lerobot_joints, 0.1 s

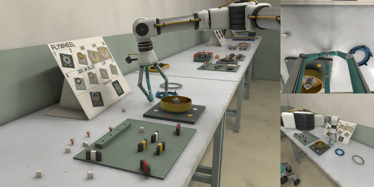R joints 103 55 -103 78 94 -91 138, 634 -480 20, -13 -7 -99, -43 -89 11, 31, tips 0 -11 200, 11 5 201, -36 22 200. Torso joints 255. Base. Camera 207 598 356, 39 -88 -26, -91 -41 0
{"j1.pos": 103.2, "j2.pos": 54.9, "j3.pos": -103.5, "j4.pos": 78.0, "j5.pos": 94.2, "j6.pos": -90.6, "j7.pos": 138.5, "grip.pos": 18, "thumb_x.pos": 0.0, "thumb_y.pos": -10.7, "thumb_z.pos": 199.7, "index_x.pos": 10.9, "index_y.pos": 5.2, "index_z.pos": 200.6, "middle_x.pos": -36.5, "middle_y.pos": 21.5, "middle_z.pos": 199.7, "t1.pos": 255.1, "forward.pos": 0.0, "left.pos": 0.0, "turn_left.pos": 0.0}

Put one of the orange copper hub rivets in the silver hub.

{"j1.pos": 103.2, "j2.pos": 56.8, "j3.pos": -103.5, "j4.pos": 80.4, "j5.pos": 93.8, "j6.pos": -90.6, "j7.pos": 139.1, "grip.pos": 9, "thumb_x.pos": 0.0, "thumb_y.pos": -6.5, "thumb_z.pos": 198.3, "index_x.pos": 5.5, "index_y.pos": -1.1, "index_z.pos": 198.8, "middle_x.pos": -36.2, "middle_y.pos": 21.2, "middle_z.pos": 199.5, "t1.pos": 255.1, "forward.pos": -0.1, "left.pos": -0.1, "turn_left.pos": 0.0}
